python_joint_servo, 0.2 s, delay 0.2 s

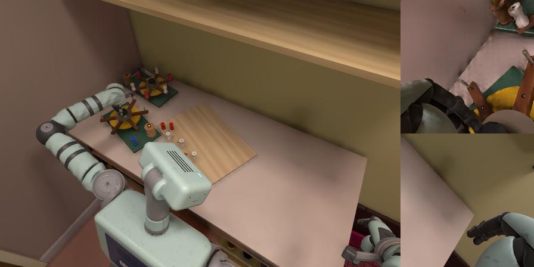R joints -66 89 133 104 155 -123 59, 324 -457 332, 0 0 -100, 100 0 0, 81, tips 13 -10 103, 18 89 104, 3 90 105. L joints 114 114 -98 104 101 -104 127, 467 583 93, 0 0 -100, -19 -98 0, 21, tips 7 -4 105, 19 -40 103, 4 -35 99. Torso joints 112. Base. Camera 25 -220 919, 51 35 -79, 53 -84 -3
right.servo_j([-1.149, 1.549, 2.324, 1.807, 2.712, -2.154, 1.027])
right.gripper.move(0.081)
right.move_thumb(0.013, -0.010, 0.103)
right.move_index(0.018, 0.089, 0.104)
right.move_middle(0.003, 0.090, 0.105)
left.servo_j([1.983, 1.991, -1.706, 1.822, 1.755, -1.822, 2.210])
left.gripper.move(0.021)
left.move_thumb(0.007, -0.004, 0.105)
left.move_index(0.019, -0.040, 0.103)
left.move_middle(0.004, -0.035, 0.099)
torso.move(0.112)
base.move(0.000, 0.000, 0.000)

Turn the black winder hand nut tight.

right.servo_j([-1.147, 1.550, 2.320, 1.811, 2.709, -2.150, 1.027])
left.servo_j([2.128, 2.061, -1.844, 1.848, 1.652, -1.630, 1.886])
left.gripper.move(0.006)
left.move_thumb(0.020, -0.023, 0.105)
left.move_index(0.017, -0.032, 0.099)
torso.move(0.113)
